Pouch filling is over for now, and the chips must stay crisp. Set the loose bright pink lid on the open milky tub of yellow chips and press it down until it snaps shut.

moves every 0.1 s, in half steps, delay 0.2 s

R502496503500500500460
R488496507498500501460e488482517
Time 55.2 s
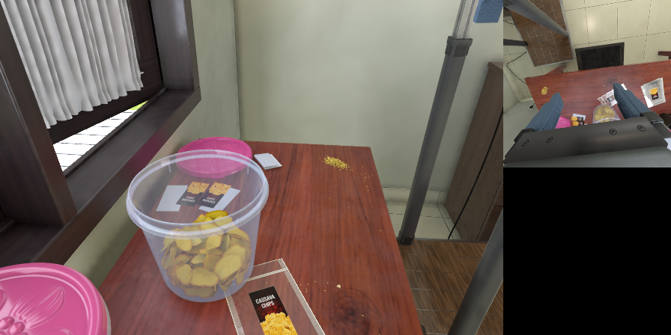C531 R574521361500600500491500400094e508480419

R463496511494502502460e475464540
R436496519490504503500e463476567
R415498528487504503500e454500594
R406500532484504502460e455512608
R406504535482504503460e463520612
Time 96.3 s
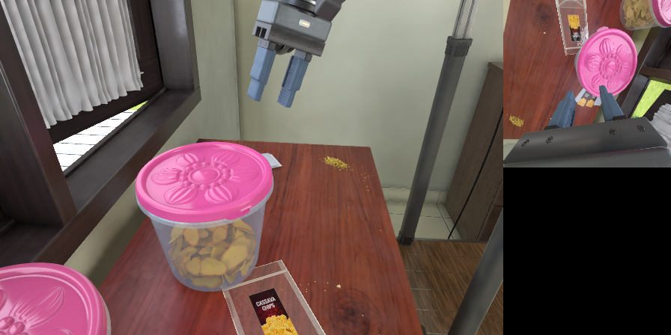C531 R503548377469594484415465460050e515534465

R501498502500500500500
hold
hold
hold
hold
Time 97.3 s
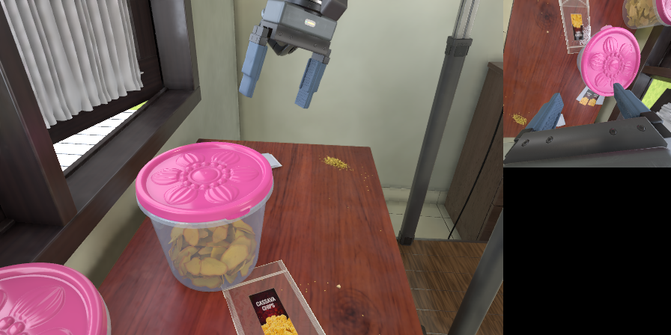C531 R504548378469594485415466459094e515535465

hold
hold
hold
hold
hold
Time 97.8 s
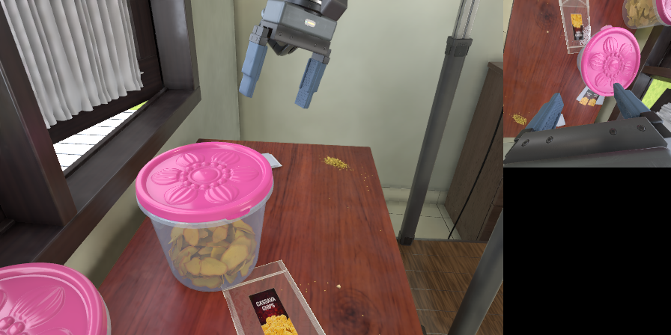C531 R504548377469594485415466459094e515535465

done
